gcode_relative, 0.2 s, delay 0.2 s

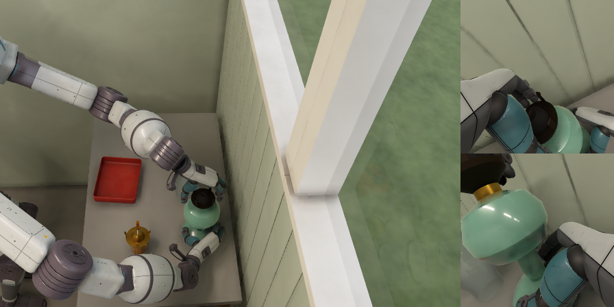R 808 -116 771, -18 85 -49, 95 28 14, 81, tips 30 8 153, 30 104 155, 9 115 154. L 805 -111 965, 0 0 -100, -99 -14 0, 98, tips 22 1 153, 30 -118 155, 5 -116 155. Base. Camera 716 -1026 2292, 11 64 -76, 99 -5 10

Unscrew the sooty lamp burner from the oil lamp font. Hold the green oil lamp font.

T1 G91 G1 X0.0 Y0.0 Z0.0 A0.0 B0.0 C0.0 S66.5
T2 G91 G1 X0.9 Y-1.8 Z-0.3 A0.0 B0.0 C0.0 S97.1
